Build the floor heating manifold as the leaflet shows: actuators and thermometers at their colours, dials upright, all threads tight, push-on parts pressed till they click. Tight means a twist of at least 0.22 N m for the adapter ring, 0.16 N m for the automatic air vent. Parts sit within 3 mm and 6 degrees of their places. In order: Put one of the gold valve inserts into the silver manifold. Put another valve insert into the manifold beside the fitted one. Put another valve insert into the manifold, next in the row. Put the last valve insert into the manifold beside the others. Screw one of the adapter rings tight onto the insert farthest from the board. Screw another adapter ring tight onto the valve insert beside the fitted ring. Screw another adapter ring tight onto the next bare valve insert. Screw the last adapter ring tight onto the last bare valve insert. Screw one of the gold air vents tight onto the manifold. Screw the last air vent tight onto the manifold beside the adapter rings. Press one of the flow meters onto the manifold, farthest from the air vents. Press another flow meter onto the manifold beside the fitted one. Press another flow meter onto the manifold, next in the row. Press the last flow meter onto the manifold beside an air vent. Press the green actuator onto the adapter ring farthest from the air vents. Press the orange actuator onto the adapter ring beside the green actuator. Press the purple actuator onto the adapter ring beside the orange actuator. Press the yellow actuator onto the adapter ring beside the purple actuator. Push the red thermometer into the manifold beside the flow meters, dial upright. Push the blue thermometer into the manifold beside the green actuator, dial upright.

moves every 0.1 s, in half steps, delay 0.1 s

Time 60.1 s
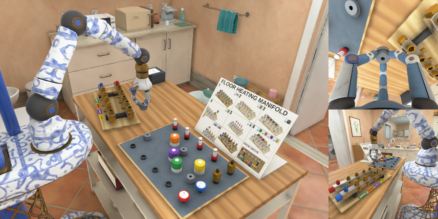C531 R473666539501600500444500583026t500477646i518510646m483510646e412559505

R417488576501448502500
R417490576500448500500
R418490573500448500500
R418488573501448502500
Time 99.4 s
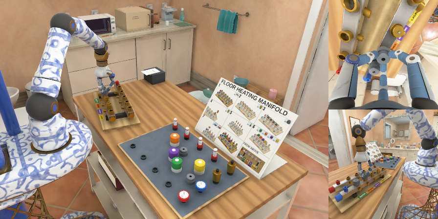C531 R415672585498600499405498470026t500479646i519511646m482511647e397565519

hold
Rt500513495i485492493m517489491
Rt500515493i483491491m519488489
R502502499500508500500t500516493i481489490m520487488
R502502499498546501500
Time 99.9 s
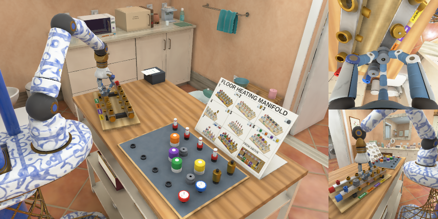C531 R415673584498600500405498470026t500479646i519511646m482510646e397566519

R502502499496586501500
R502502499496606500500i481490490
R502502499496612500500e465504509
R499502498496614500500
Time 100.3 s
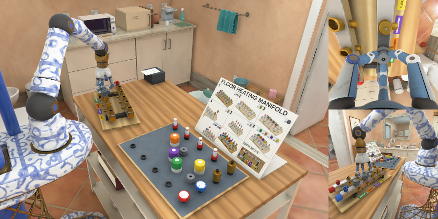C531 R415673585497600500402498521026t500479646i519510646m482511646e394566520

R499502498496614500500
R499504498496612500500
R499504498494612500500
R499504498494612502500e466514513
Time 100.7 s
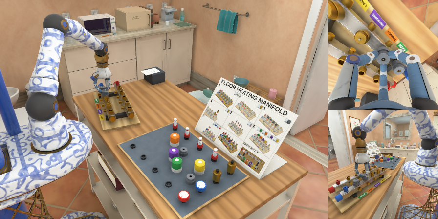C531 R415673585498600501449498586026t500479646i519510646m482511646e388567522

R499504498494612502500
R499504498494612500500
R499504498494612500500
R499504498496612501500
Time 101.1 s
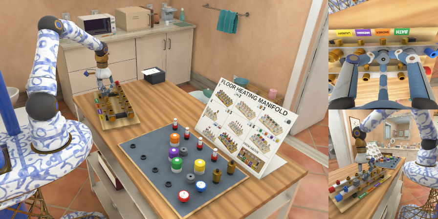C531 R415673584498600500528500596026t500479646i519510646m482510646e381569524

R499506498496612501500e467518514
R497506499494614502500
R498506501494612502500
R498506501494612502500
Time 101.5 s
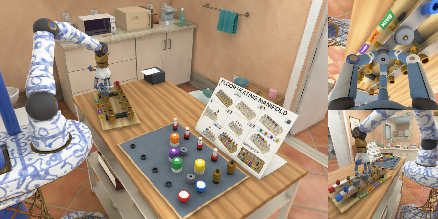C531 R415673584498600500589501545026t500478647i519510646m482510646e374572526

R498506501496612501500e469526514
R498506501496612501500
R500506500496612501500
R500506500494612502500t500517492m520488489
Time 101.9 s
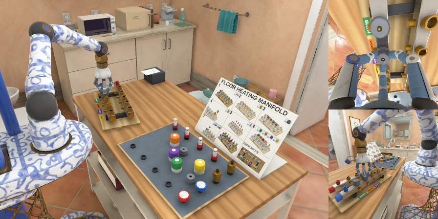C531 R415673584498600500594502465026t500478647i518510645m482510646e368576528

R500506500494612502500e475530514
R500506500496614501500
R500506500496612500500
R501508502496612500500
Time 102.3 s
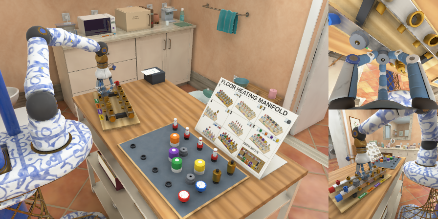C531 R415673584498600500538501408026t500478647i518511645m482510646e363581530

R503508501496606501500e479532512
R502506499498568501500e486524509
Ri483489491m521489489
hold
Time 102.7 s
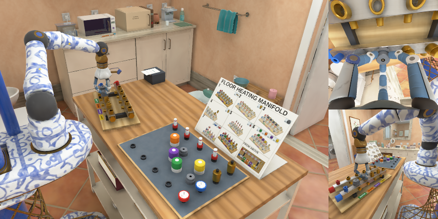C531 R415673585498600500471499404026t500479646i518511645m481510646e359586532

hold
Rt500509496i491494496m511494495
Rt500499500i499500500m500499500
Ri501500500m499500500
Rt500498500i502501500m499501500
Rt500498500i502501500m499501500
Rt500497500i503501500m498501500
